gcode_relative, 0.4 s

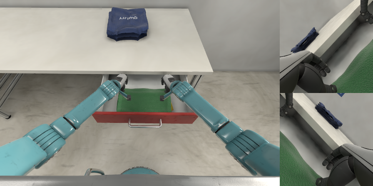R 594 -144 740, 24 4 -97, 96 16 24, 34, tips 15 23 124, 21 71 125, 4 71 125. L 598 91 741, 24 -4 -97, -95 18 -24, 34, tips 14 -23 124, 21 -71 125, 4 -71 125. Base. Head 0 56. Camera 135 0 1362, 56 0 -83, 0 -100 0

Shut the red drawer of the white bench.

T1 G91 G1 X-4.5 Y-1.8 Z19.4 A0.4 B-0.8 C3.3 S33.6
T2 G91 G1 X-4.1 Y2.9 Z19.5 A0.0 B-0.8 C-3.3 S33.8
